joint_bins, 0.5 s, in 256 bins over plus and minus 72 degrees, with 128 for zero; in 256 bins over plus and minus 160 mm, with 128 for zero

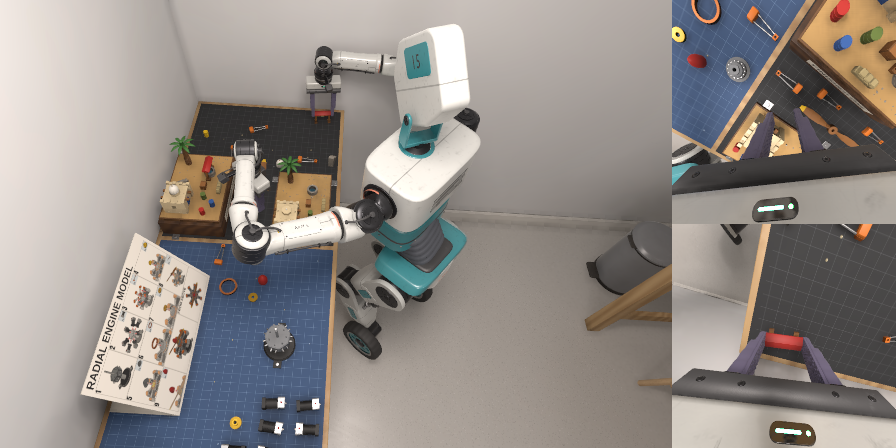R joints 87 23 -86 61 -94 91 -100, 591 -175 55, 0 0 -100, 67 75 0, 65. L joints 121 67 -117 112 -79 87 128, 410 331 118, 1 0 -100, 100 -8 1, 37. Torso joints 300. Base. Camera -298 782 1314, 33 -41 -85, -73 -68 4

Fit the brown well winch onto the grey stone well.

132 128 129 128 130 132 128 122 128 128 128 128 128 128 128 74 128 128 128 128
